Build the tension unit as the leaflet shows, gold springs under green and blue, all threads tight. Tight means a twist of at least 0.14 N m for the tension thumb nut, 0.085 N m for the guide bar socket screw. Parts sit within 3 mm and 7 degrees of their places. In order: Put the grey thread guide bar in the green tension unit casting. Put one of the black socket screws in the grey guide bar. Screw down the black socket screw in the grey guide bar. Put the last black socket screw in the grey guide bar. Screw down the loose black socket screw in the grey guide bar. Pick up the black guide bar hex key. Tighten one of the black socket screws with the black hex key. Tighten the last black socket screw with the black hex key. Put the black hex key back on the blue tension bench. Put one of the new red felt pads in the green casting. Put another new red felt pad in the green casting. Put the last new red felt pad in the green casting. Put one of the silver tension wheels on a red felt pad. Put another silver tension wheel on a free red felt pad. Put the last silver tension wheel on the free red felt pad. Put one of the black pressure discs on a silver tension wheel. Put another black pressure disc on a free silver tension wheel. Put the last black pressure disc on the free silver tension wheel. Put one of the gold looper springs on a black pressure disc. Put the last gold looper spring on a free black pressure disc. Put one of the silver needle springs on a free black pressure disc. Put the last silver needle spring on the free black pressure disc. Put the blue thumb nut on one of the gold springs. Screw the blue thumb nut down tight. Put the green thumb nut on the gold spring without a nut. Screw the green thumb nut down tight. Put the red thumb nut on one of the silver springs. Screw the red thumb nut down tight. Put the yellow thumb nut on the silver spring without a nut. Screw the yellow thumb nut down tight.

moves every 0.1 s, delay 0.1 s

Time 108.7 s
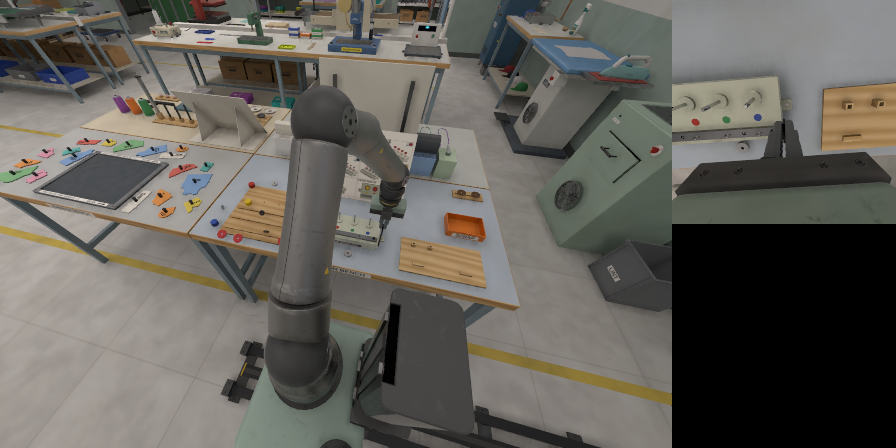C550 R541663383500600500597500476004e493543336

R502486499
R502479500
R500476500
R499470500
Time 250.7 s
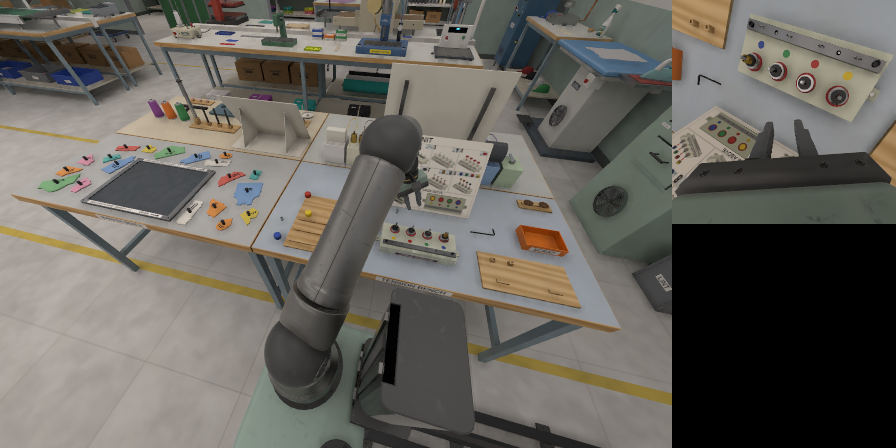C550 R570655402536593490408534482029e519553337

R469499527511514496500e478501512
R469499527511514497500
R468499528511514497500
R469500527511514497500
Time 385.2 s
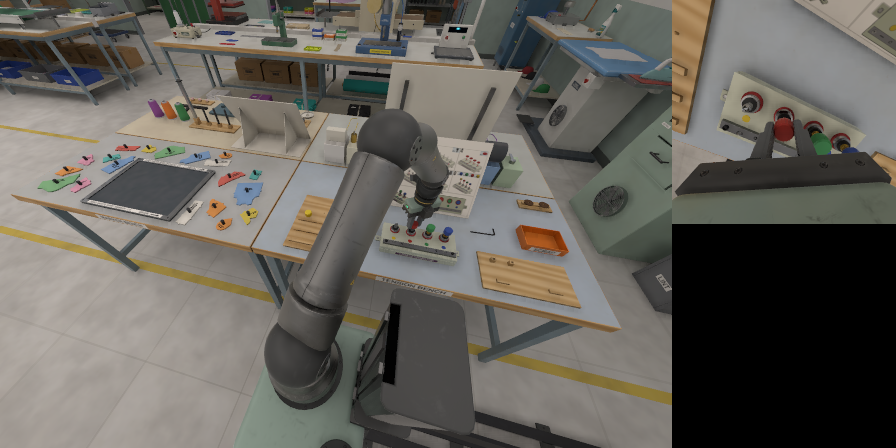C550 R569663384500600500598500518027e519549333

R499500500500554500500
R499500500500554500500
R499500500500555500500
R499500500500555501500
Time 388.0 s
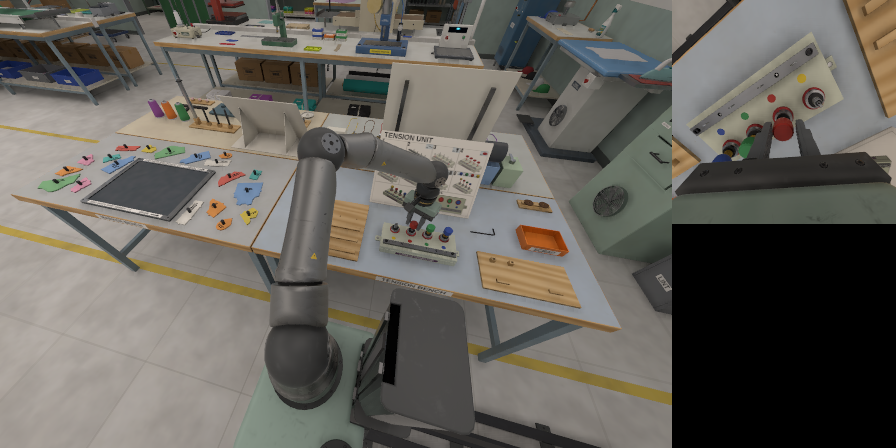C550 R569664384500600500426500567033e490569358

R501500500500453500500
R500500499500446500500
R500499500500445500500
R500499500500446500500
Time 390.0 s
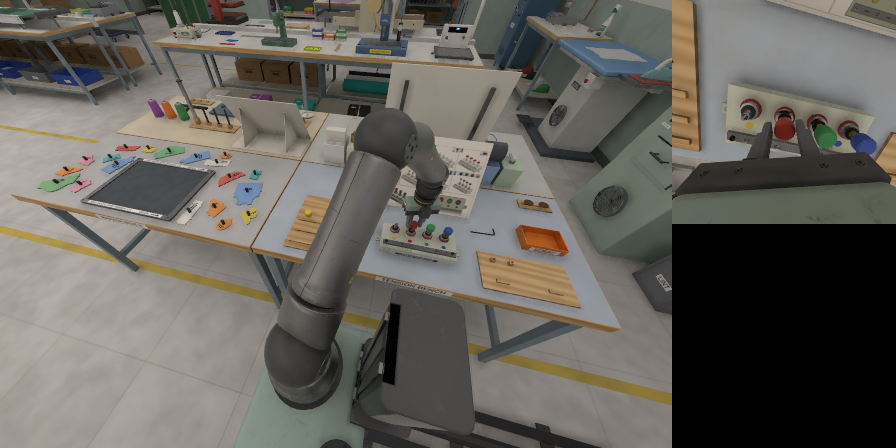C550 R569663384500600500600500506033e517550334

R500500500500446500500
R500500500500446500500
R500500500500445500500
R500500500500445500500
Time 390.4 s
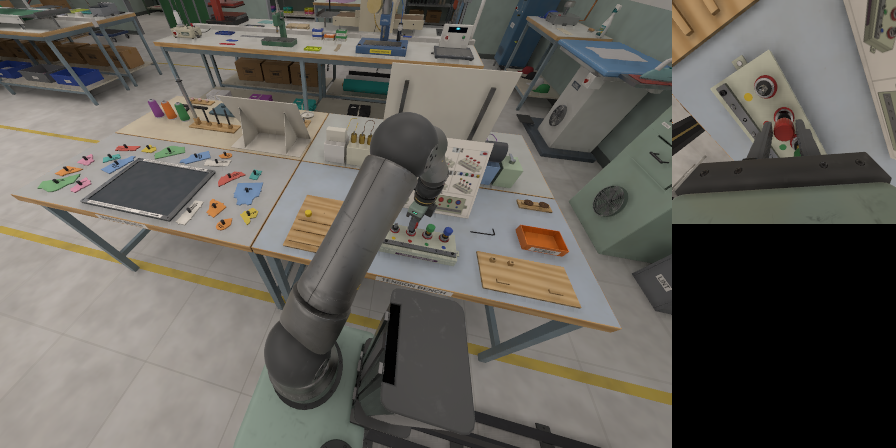C550 R569663384500600500555500584033e524549329

R500500500500446500500
R500500500501446500500
R500500500501454500500
R500500499500475500500
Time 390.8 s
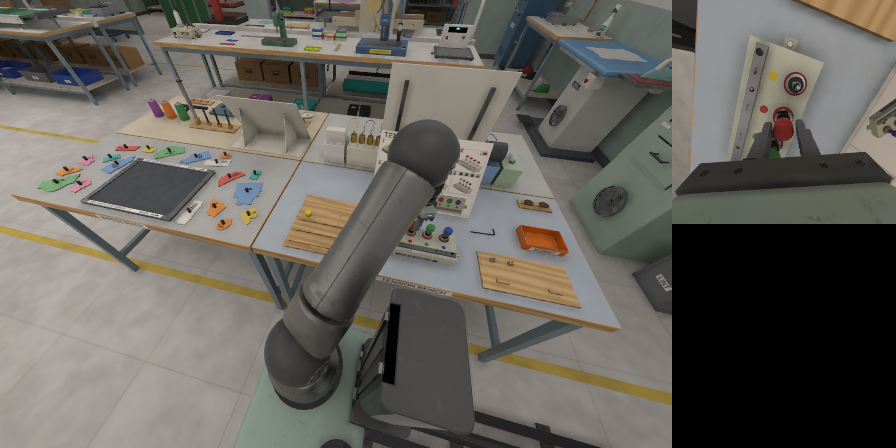C550 R569663384500600500476500597033e530549324

R500500500
hold
R500500500500501500493
hold
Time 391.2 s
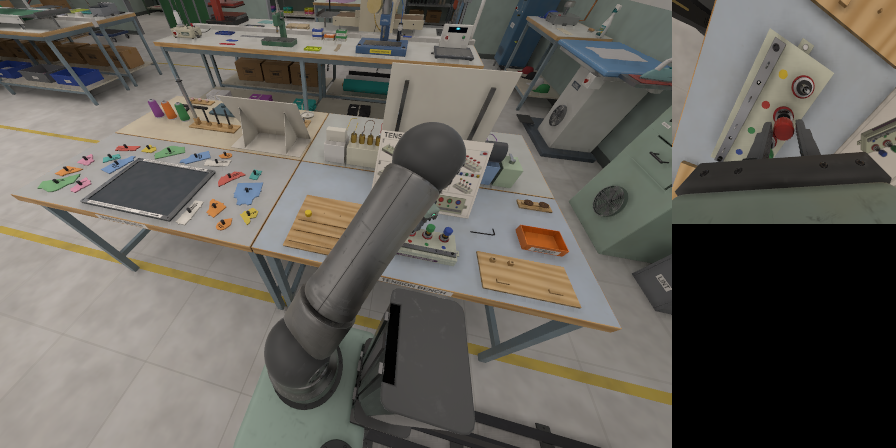C550 R569663384500600500464500593033e531550323

hold
R500500500500500500493
hold
R500500500500500500493
R500500500500509500500
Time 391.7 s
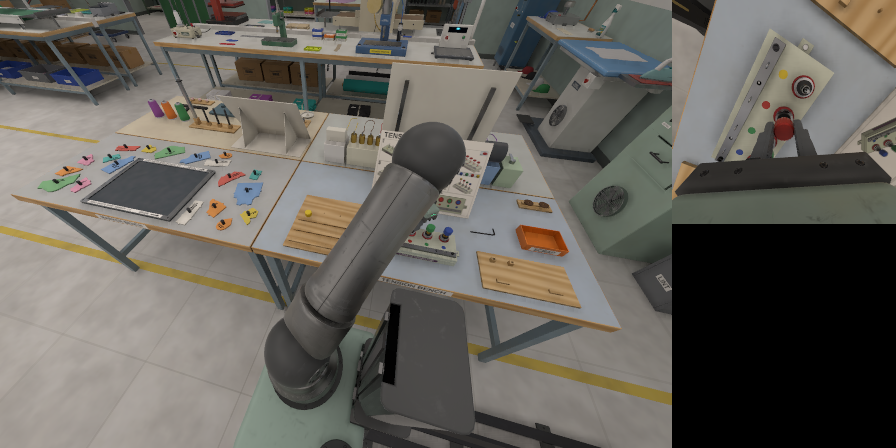C550 R569663384500600500464500593027e531550323

R500500500500530500500
R500500500500547500500
R500500500500553500500
R500500500500554500500
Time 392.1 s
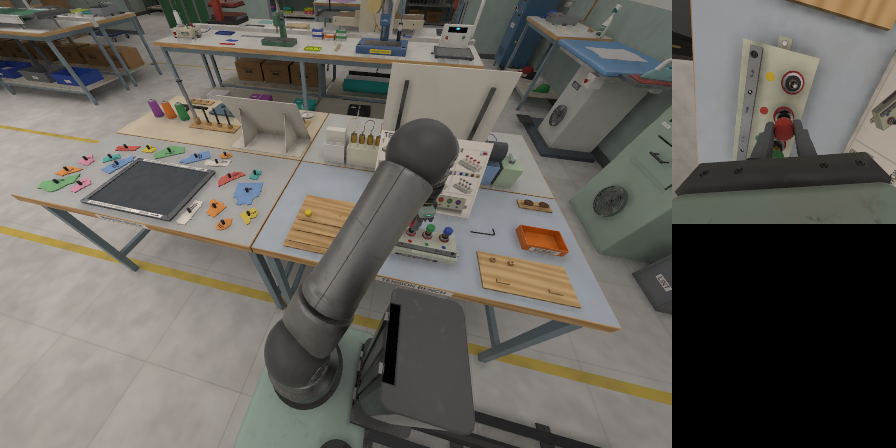C550 R569663384500600500494500600027e528549325

R500500500500555500500
R500500500500555500500
R500500500500555500500
R500500500500555500500
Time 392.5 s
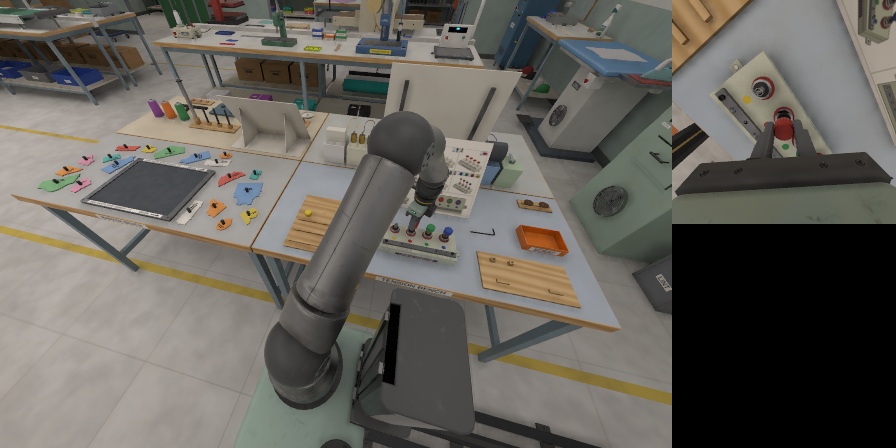C550 R569663384500600500576500565027e522549331

R500500500500554500500
R499500500500554500500
R499501500500554500500
R499501500500554501500
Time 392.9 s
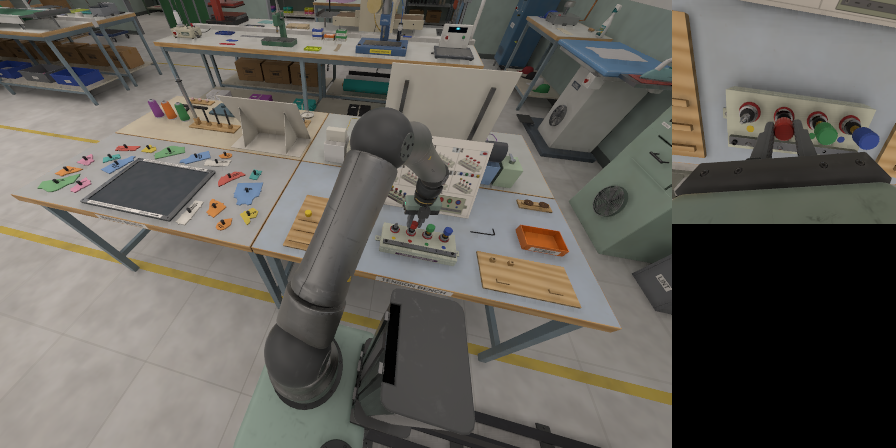C550 R569663384500600500599500487027e515550336

R499501500500554501500
R499501500500555500500
R499501500500555501500
R499501500500554501500
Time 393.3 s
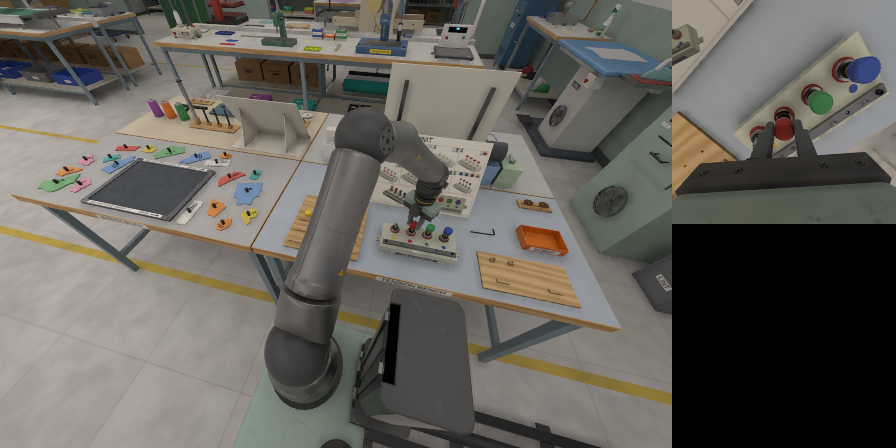C550 R569663384500600500565500424027e509552341

R499501500500554500500
R499501500500555500500
R499501500500555501500
R499501500500554500500
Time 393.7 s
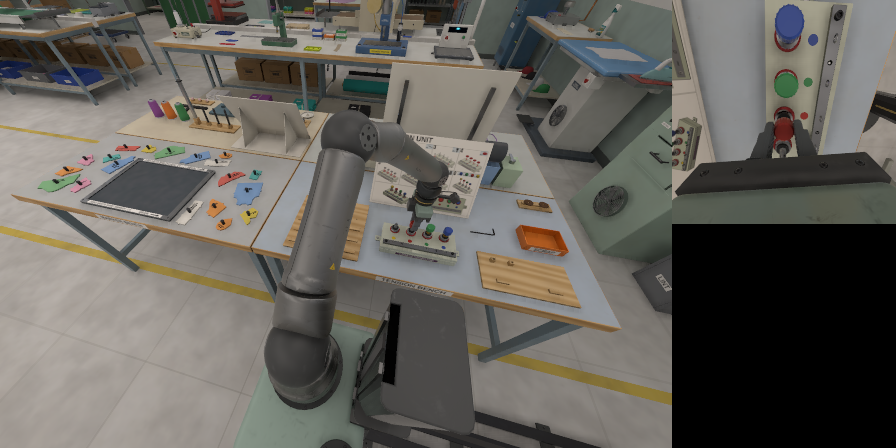C550 R569663384500600500477500403027e503556346

R499501500500554500500
R499501500500555500500
R499501500500555500500
R499501500500554500500
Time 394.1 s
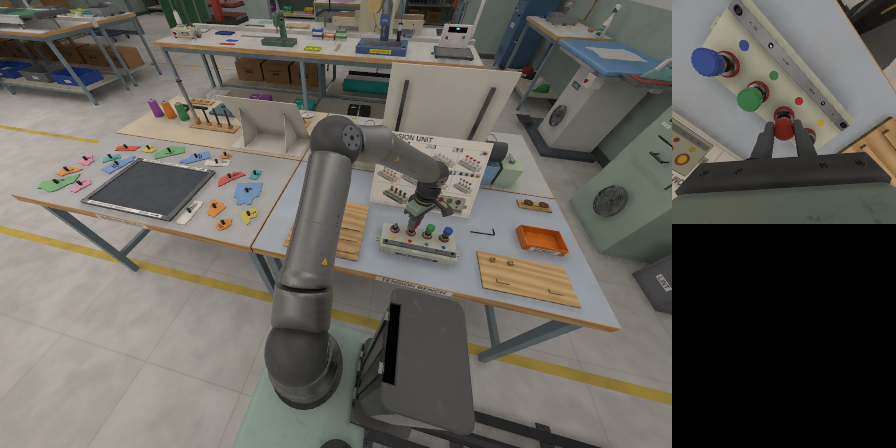C550 R569663384500600500413500451027e497561351

R499501501500554500500
R499501501500555500500
R499501501500555500500
R499501501500546500500
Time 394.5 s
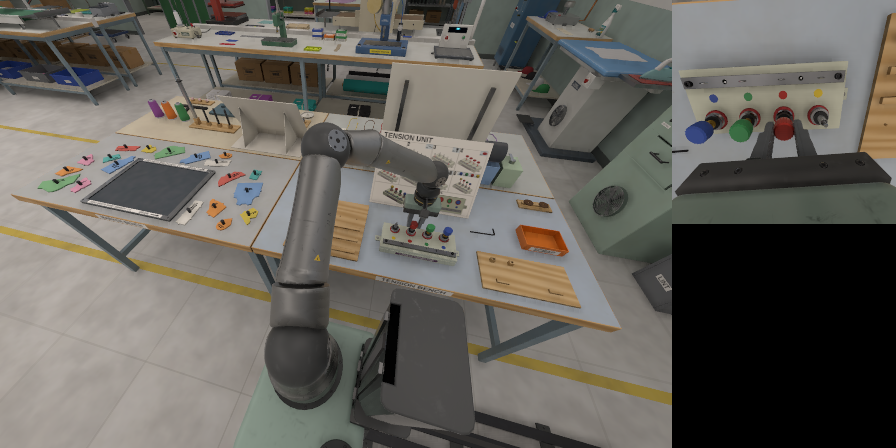C550 R569663384500600500402500522027e492566356

R500501501500524500500
hold
hold
R499501501500500500515
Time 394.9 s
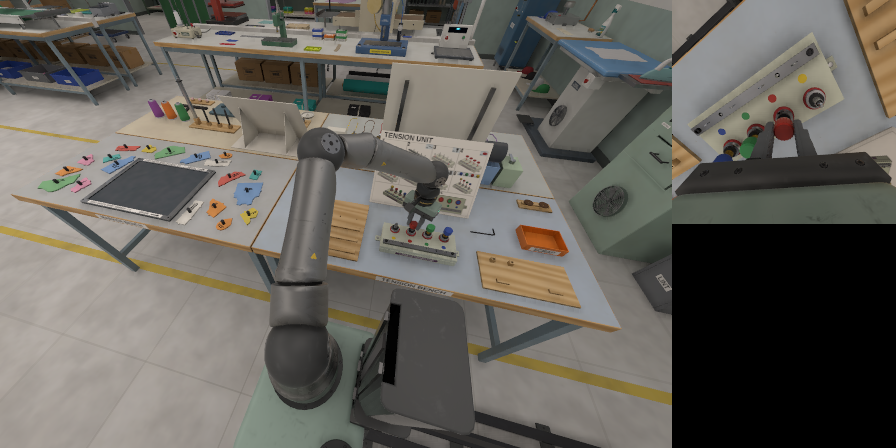C550 R569663384500600500427500568027e490569358

R499501501500500500506
R500501500500499500493
R501500499
R501500499500498500500
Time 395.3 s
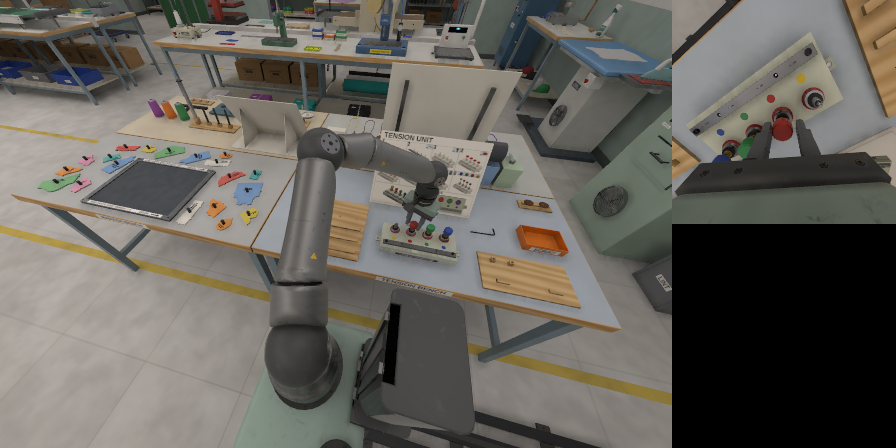C550 R569664384500600500427500568033e490570358

R500500499500481500500
R500500500500460500500
R501499500500449500500
R501499500500446500503
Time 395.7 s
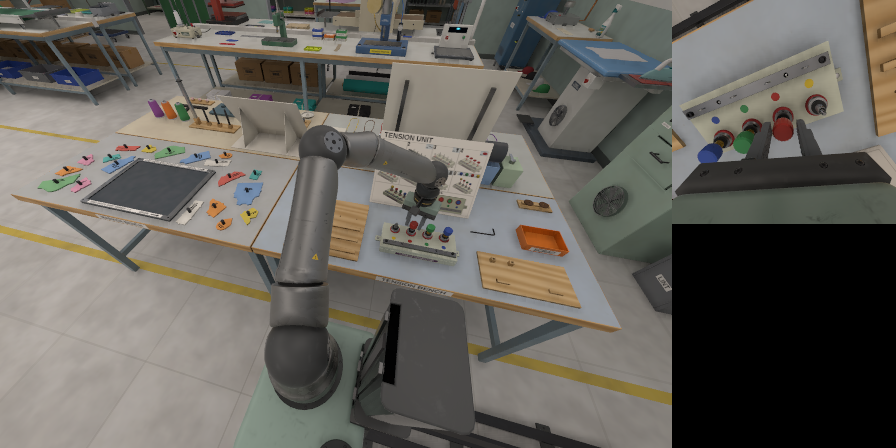C550 R569664384500600500410500543035e492567356

R500500500500445500500
R500500500500445500495
R500500500500445500500
R500500500500446500500
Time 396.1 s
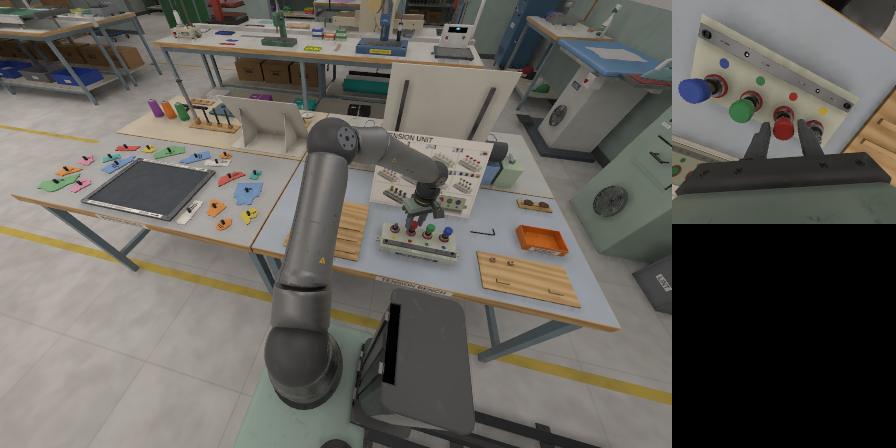C550 R569664384500600500407500462037e497561352

R500499500500446500500
R500499500500446500500
R500500500500445500500
R500500500500445500500
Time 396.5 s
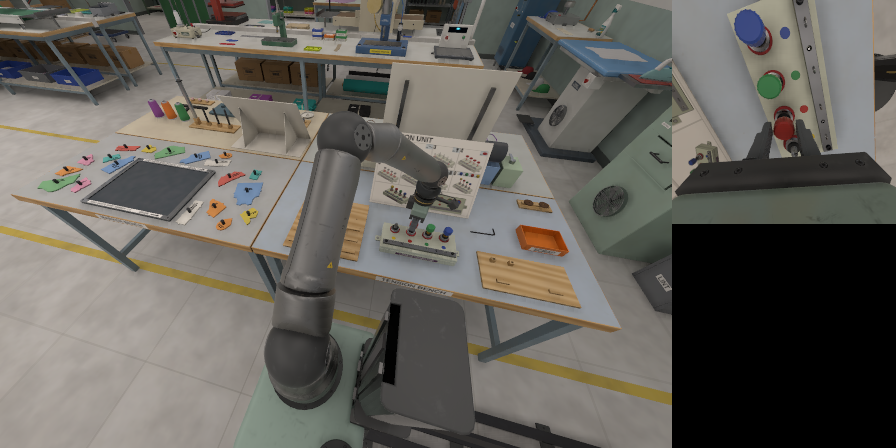C550 R569663384500600500465500406033e503556347

R500500500500446500500
R500499500500446500500
R500500500500446500500
R500500500500445500500
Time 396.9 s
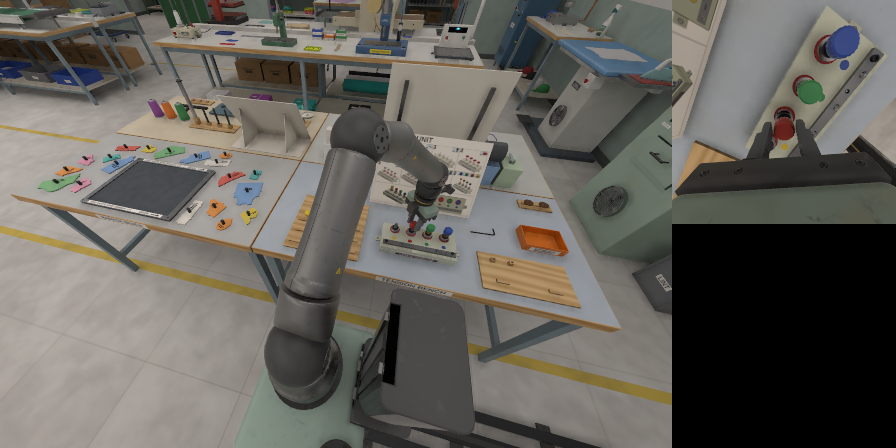C550 R569663384500600500546500411033e509552341

R500500500500445500500
R500500500500446500500
R500499500500446500500
R500500500500445500500
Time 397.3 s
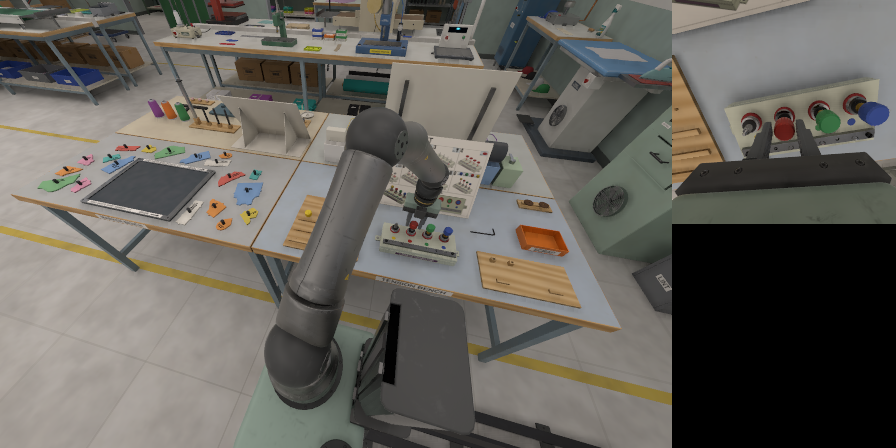C550 R569663384500600500597500475033e515550336

R500500500500445500500
R500500500500446500500
R500500500500446500500
R500500500500446500500
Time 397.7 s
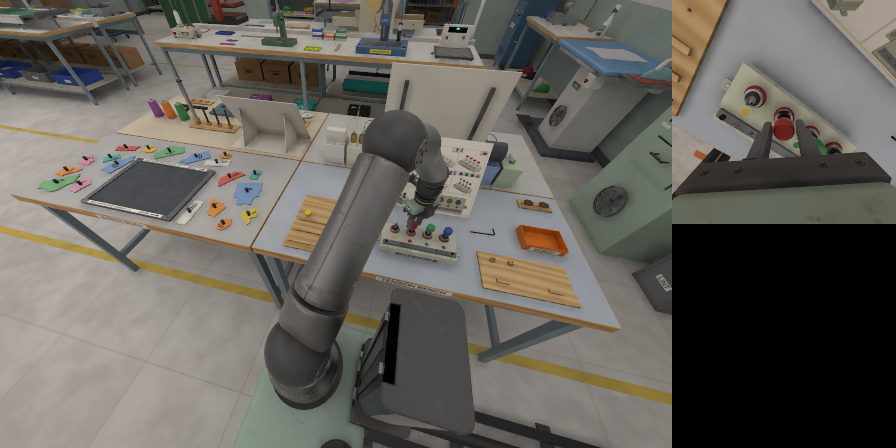C550 R569663384500600500584500555033e521549331

R500500500500446500500
R500500499500445500500
R500500499501446500500
R500500500501448500500
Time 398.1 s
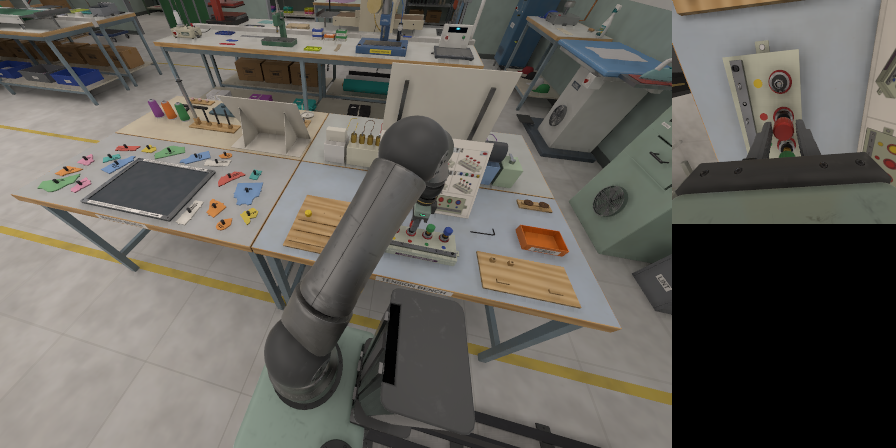C550 R569663384500600500516500599033e527549326

R500500500500464500500
R500500500500486500500
hold
R500500500500500500493
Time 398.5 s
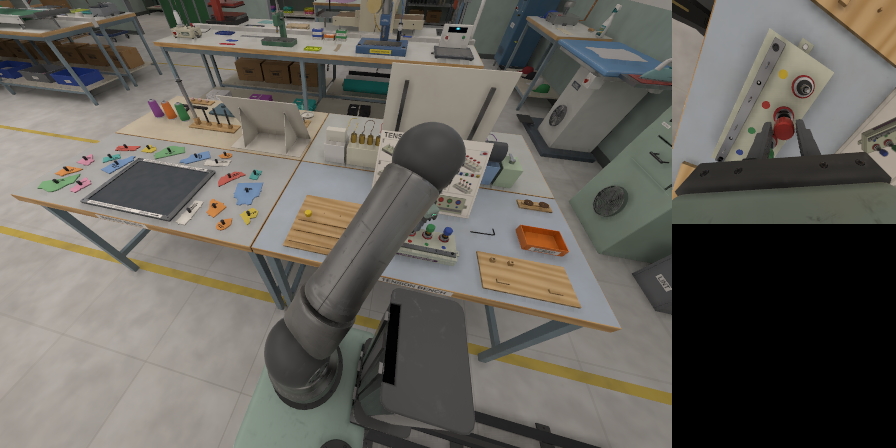C550 R569663384500600500464500593033e531550323

hold
hold
R500500500500500500493
hold
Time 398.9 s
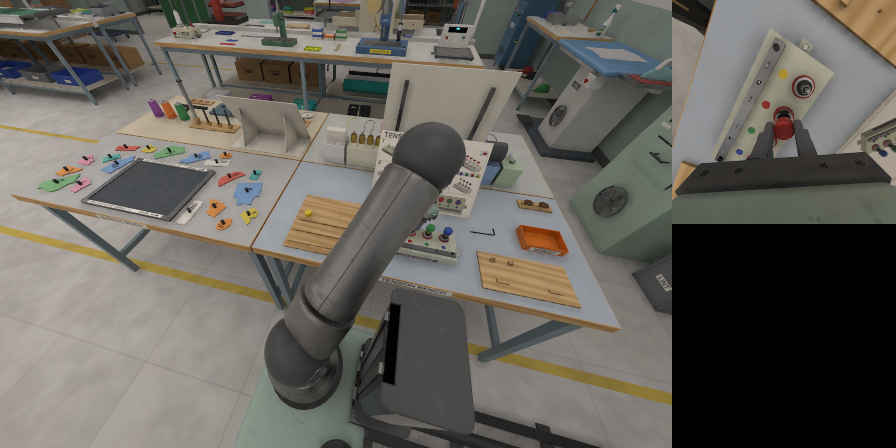C550 R569663384500600500464500593028e531550323

R500500500500500500493
R500500500500502500500
R500500500500519500500
R500500500500541500500
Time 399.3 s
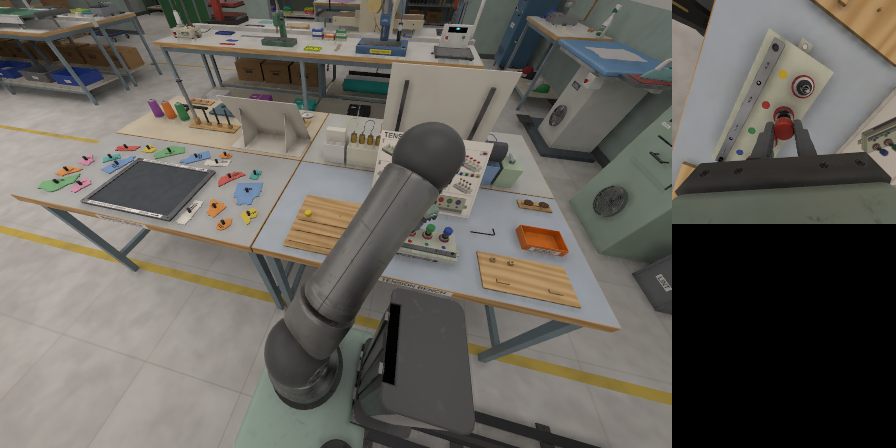C550 R569663384500600500468500595027e531550323

R499500500500552500500
R499500500500554500500
R500500500500554500500
R500500500500555500500
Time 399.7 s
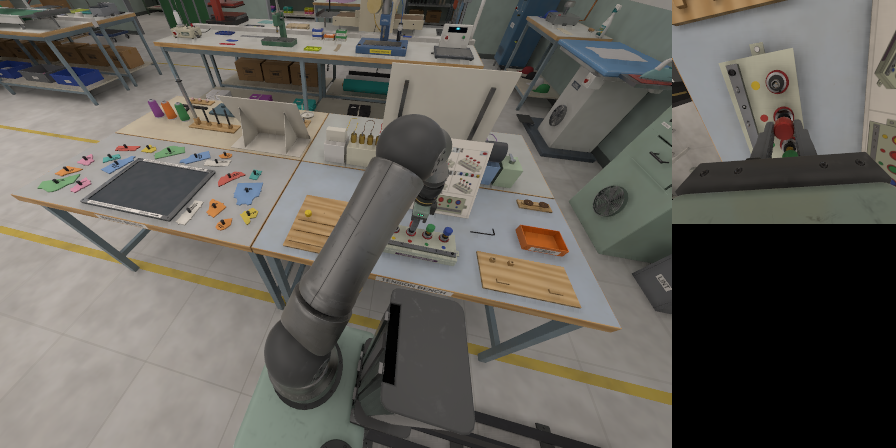C550 R569663384500600500544500590027e526549327

R500500500500555500500
R499500500500554500500
R499500500500554500500
R499500500500555500500
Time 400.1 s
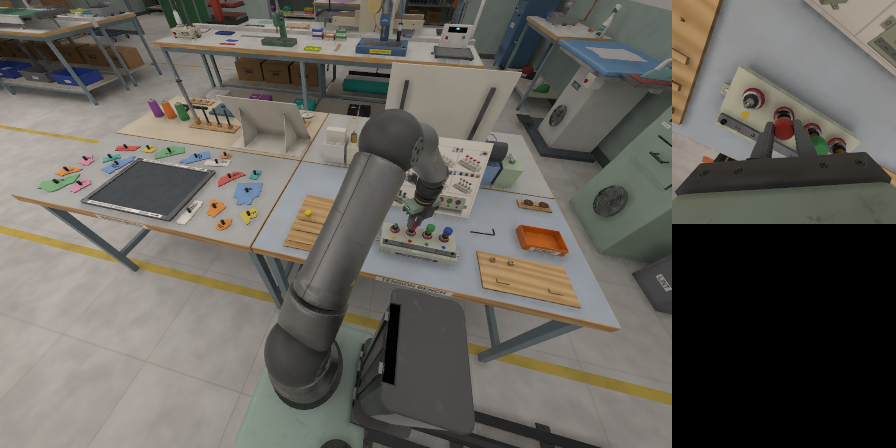C550 R569663384500600500596500528027e519549333

R499500500500555500500
R499500500500554500500
R499500500500554500500
R499500500500554500500
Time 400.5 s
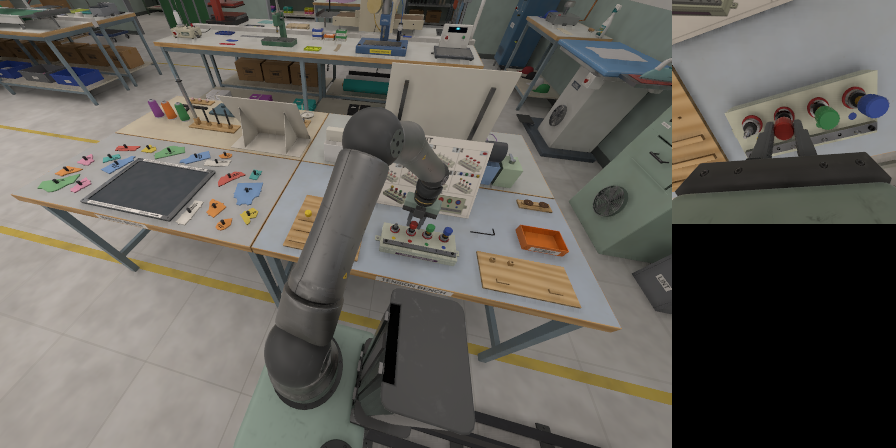C550 R569663384500600500585500448027e513551338

R499500500500554500500
R499501500500555500500
R499501500500555501500
R499501500500554501500
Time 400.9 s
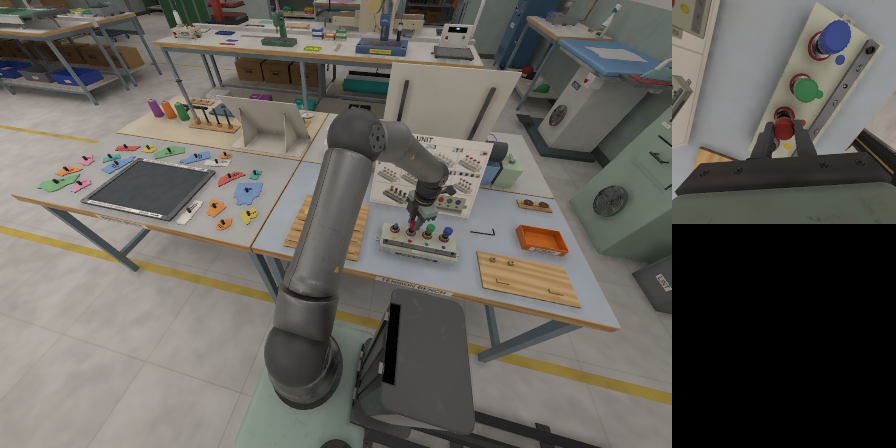C550 R569663384500600500519500402027e507553343

R499501500500554500500
R499501500500554500500
R499501500500555500500
R499501500500555500500
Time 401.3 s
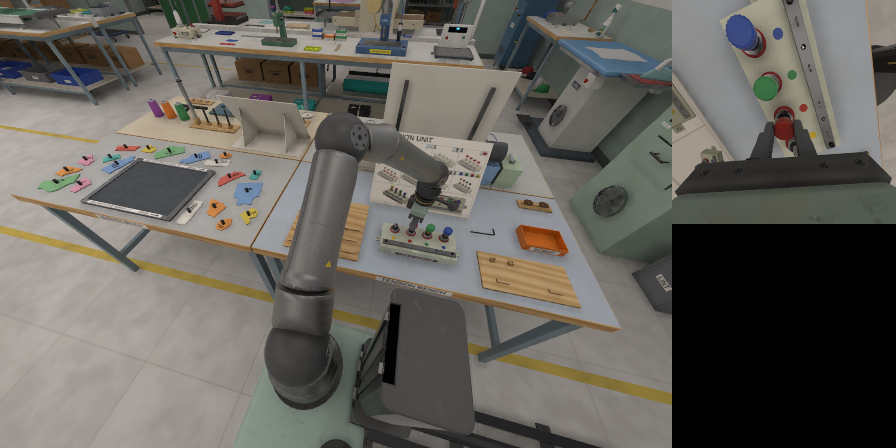C550 R569663384500600500440500420027e501557348

R499501500500554501500
R499501500500555501500
R500501500500556500500
R500501499499556500500
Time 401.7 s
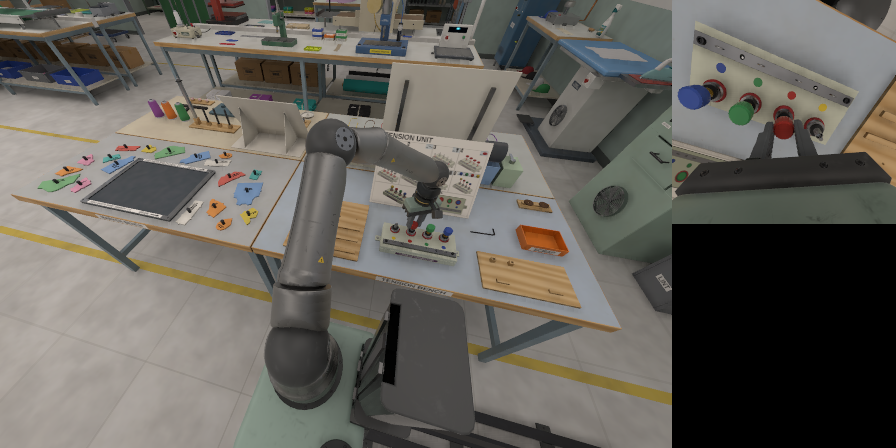C550 R569663384500600501401500490028e495563353

R499501499500555500500
R499501499500554500500
R499501499500537500500
R499501500500515501500
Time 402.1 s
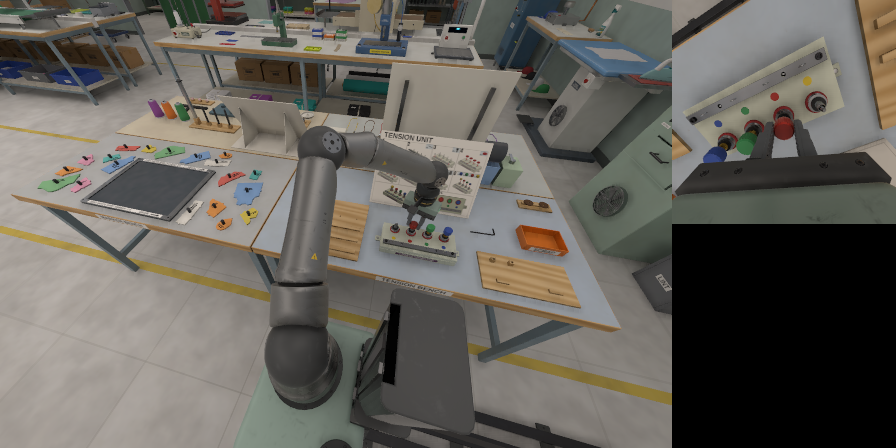C550 R570663384501600500422500563028e491568357

hold
hold
R500500500500500500500
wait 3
R500500500500500500514
R500500500500500500507
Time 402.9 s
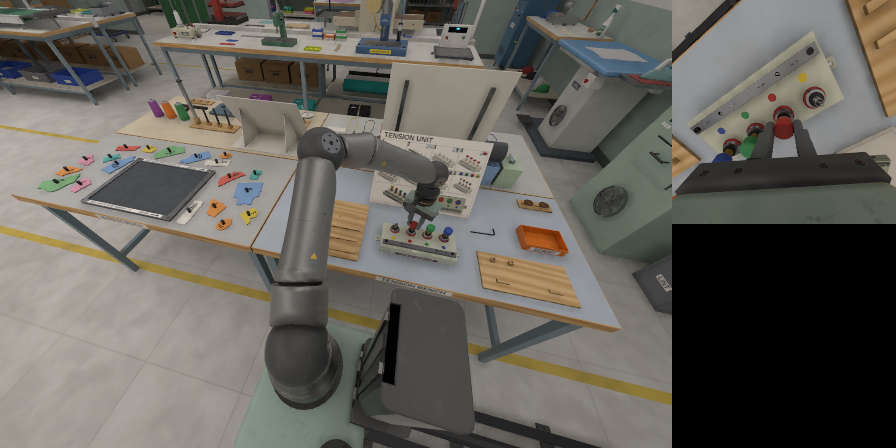C550 R570663384500600501426500568027e490569358

hold
hold
hold
hold
R499488500499500501500
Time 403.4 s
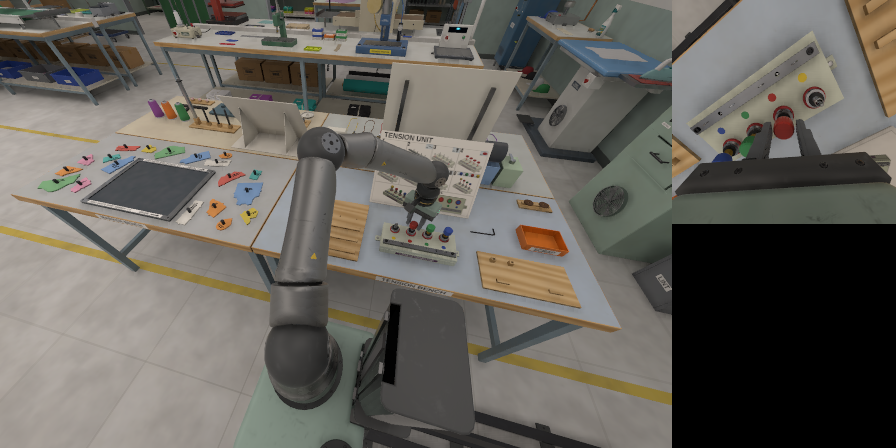C550 R570663384500600501426500568034e490569358

R498477500499499501500
R495477501500493500500
R491482502500487500500
R482487505500483500500
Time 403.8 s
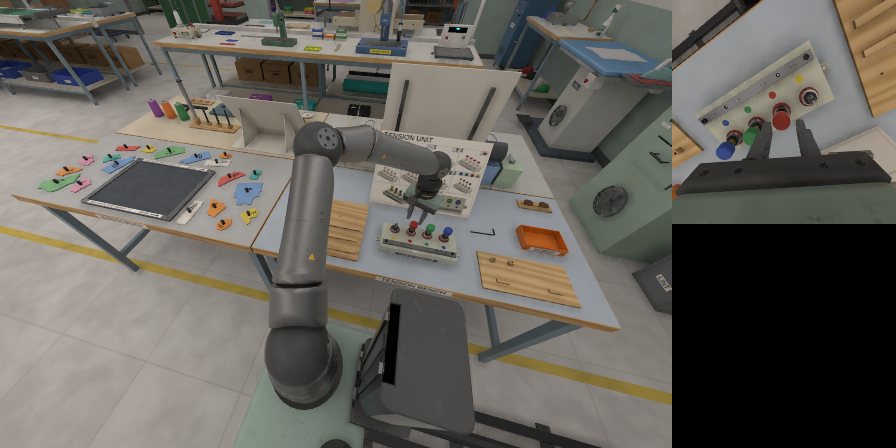C550 R568656385500600500423500564034e489565356

R473491508500482500500
R467496510500482500500
R465499510500481500508
R464501511500481500500
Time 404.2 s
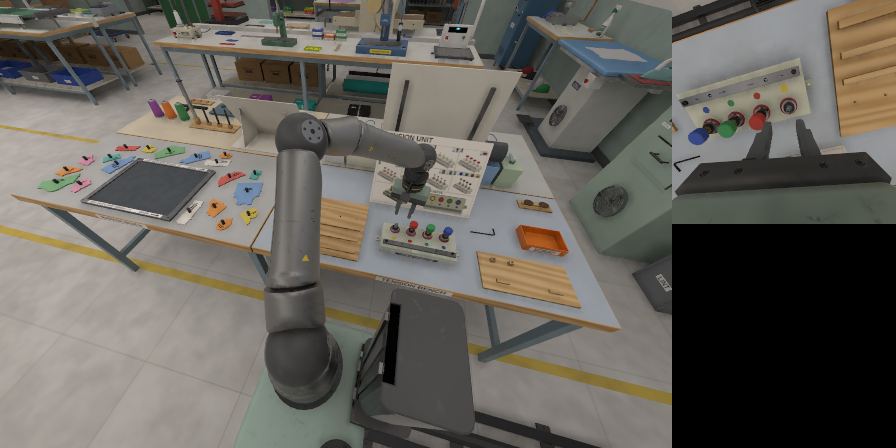C550 R558652388500600500409500542034e482559352

R464503510500482500500
R465504510500482500500
R465504510500482500500
R464505511500482500500
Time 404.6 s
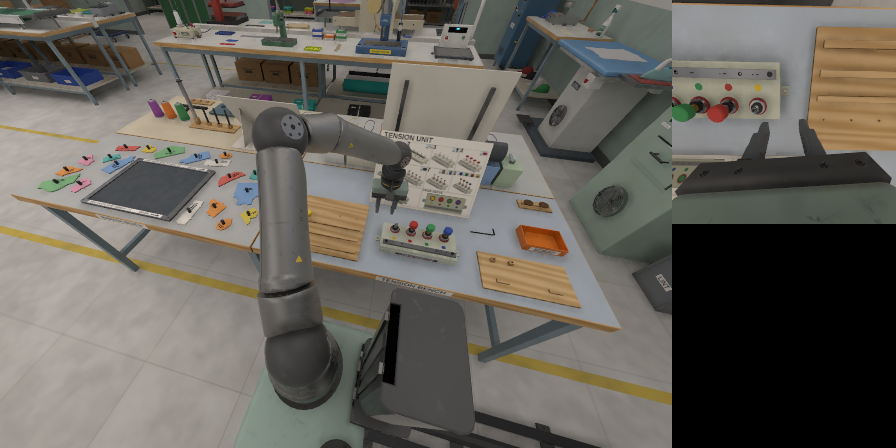C550 R542653392500600500401500515042e473555349

R465505511500482500500
R465505511500482500500
R465505510500482500500
R464505510500482500500
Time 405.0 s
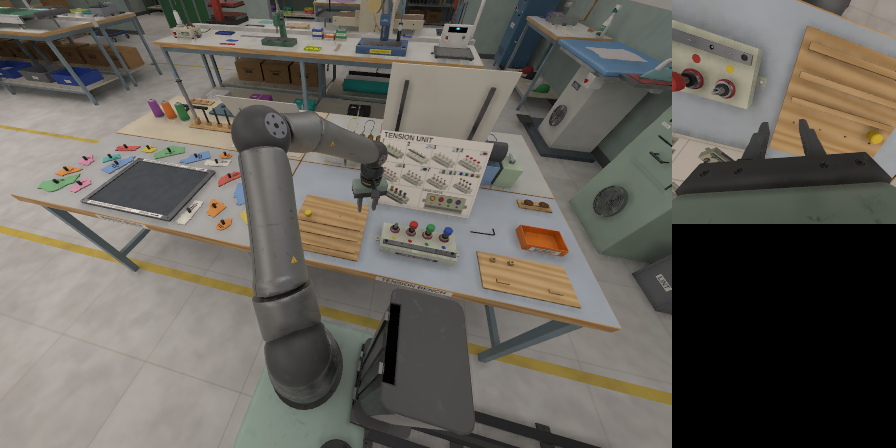C550 R525655398500600500401500483042e465553346

R465504511500482500500
R465504510500481501500
R465505510500481500500
R465505511500482500500
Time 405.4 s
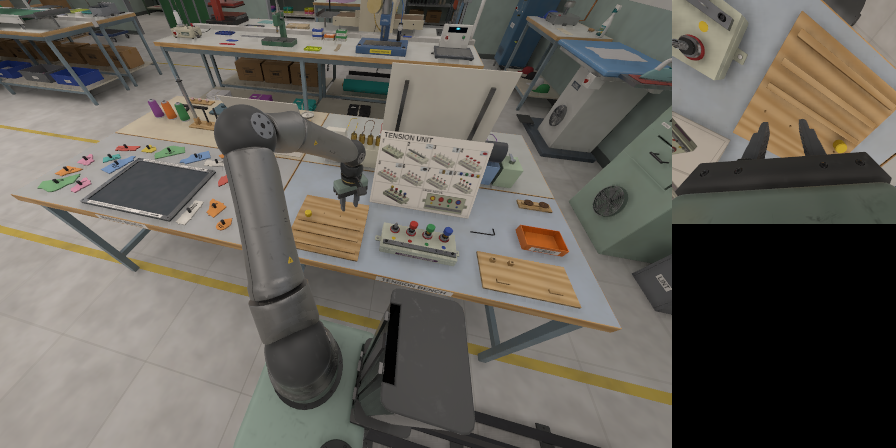C550 R509657402500600500410500456042e459552344

R465505511500482500500
R465505510500482500500
R465506510500482500500
R465507510500482500500
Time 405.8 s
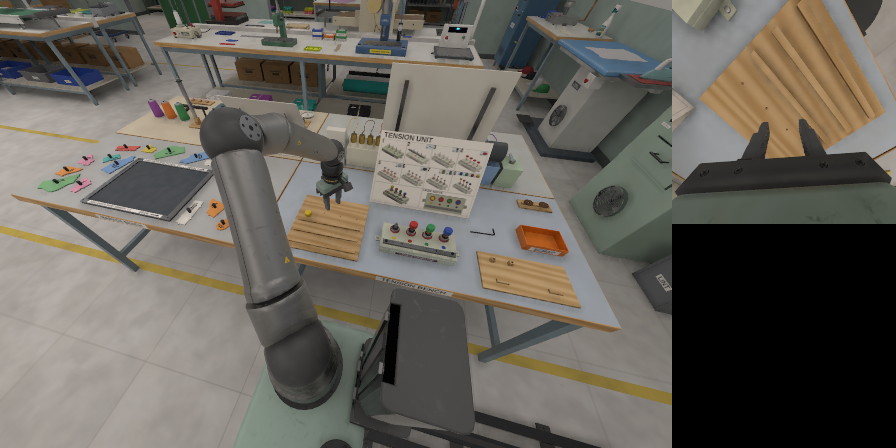C550 R493660407500600500426500433042e454553342

R465507510500482500500
R465507510500482500500
R467509510500482501500
R472510509500481501500
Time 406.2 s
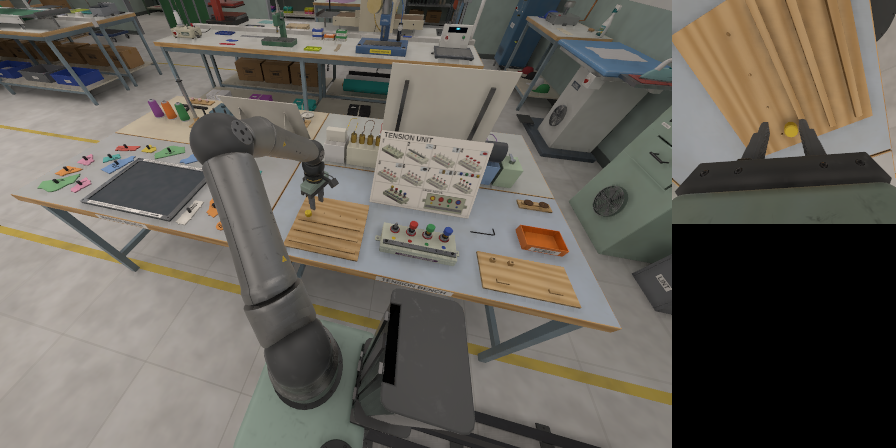C550 R480662411500600500444500417042e449555342

R478511507500482500500
R486511504500484500500
R493510502500486500500
R498506501501492500500
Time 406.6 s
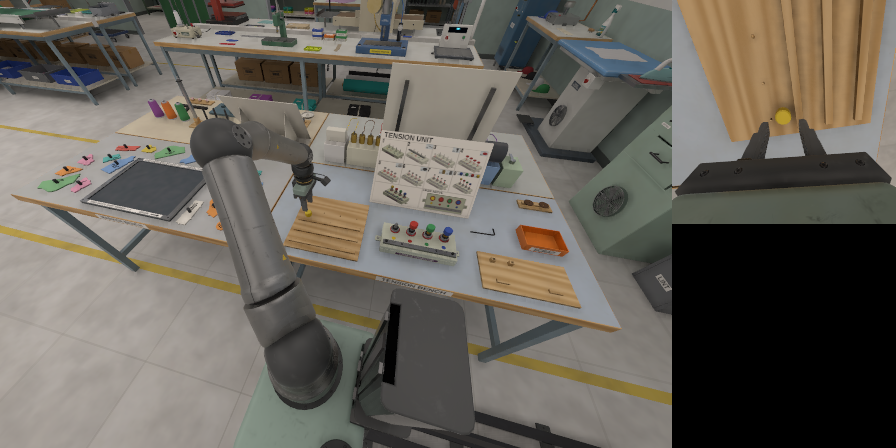C550 R470667414500600500468500405042e447558343

hold
hold
hold
R500512501
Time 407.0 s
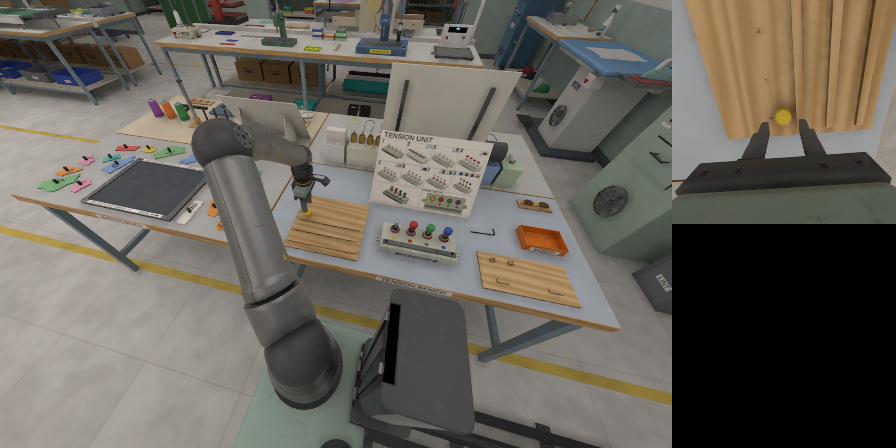C550 R470669415500600501475501403042e447558344

R500523501499500500500
R500525501
R500519500
R500511500
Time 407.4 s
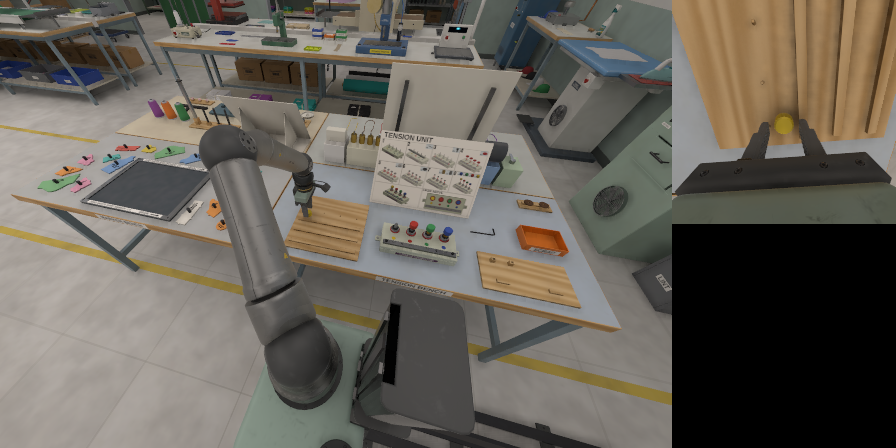C550 R470676415500600499475499403042e447562347

hold
hold
R500499500500500500493
R500500500
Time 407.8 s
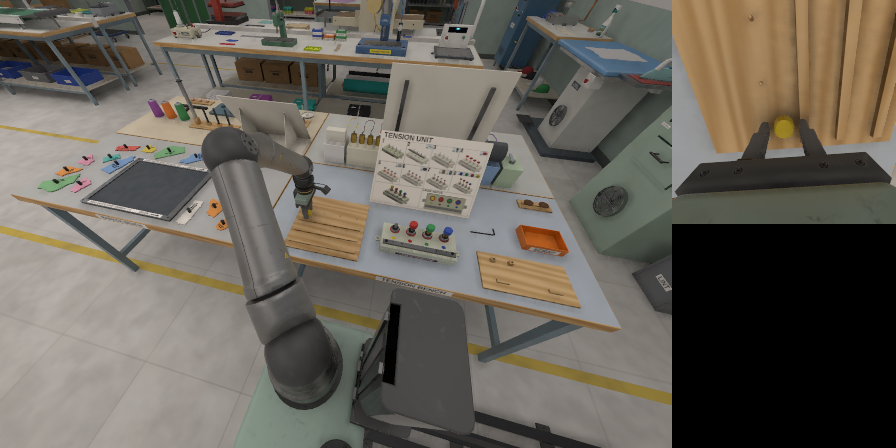C550 R470679415500600500475500403042e447564348

hold
R500500500500500500495
hold
hold
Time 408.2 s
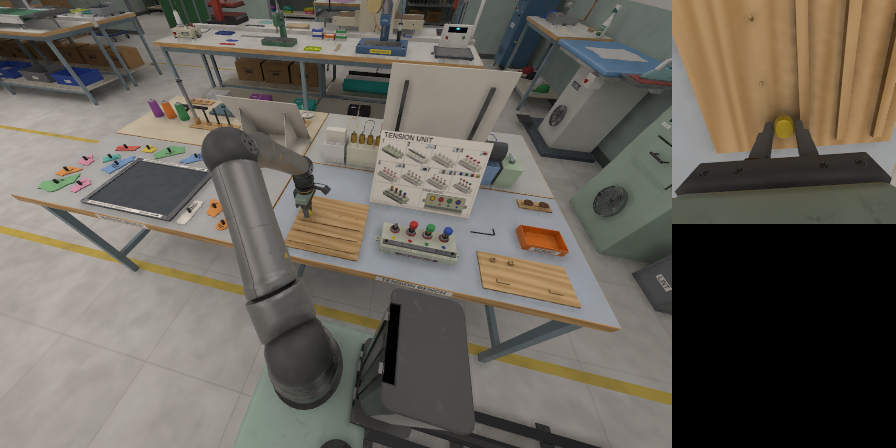C550 R470679415500600500475500403030e447564348

R500500500500500500493
hold
hold
hold
R503490499500498500493
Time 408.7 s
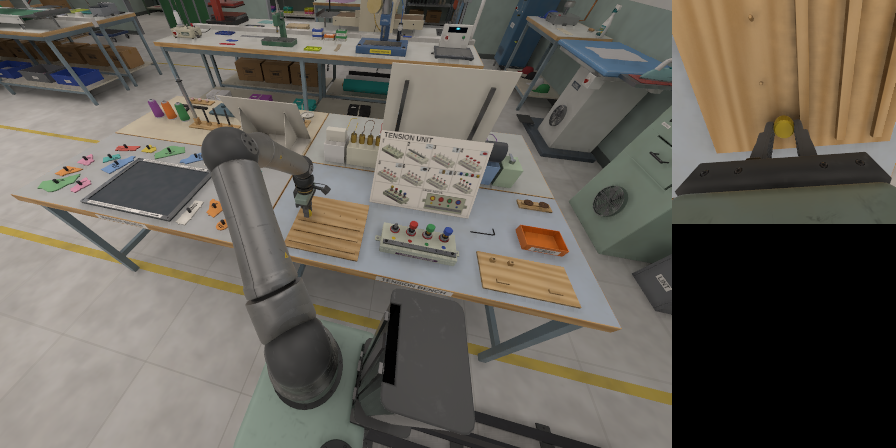C550 R470679415500600500475500403027e447564348

R508480497500496500500
R522476493500493500500
R535478490500491500500
R544481487500490500500
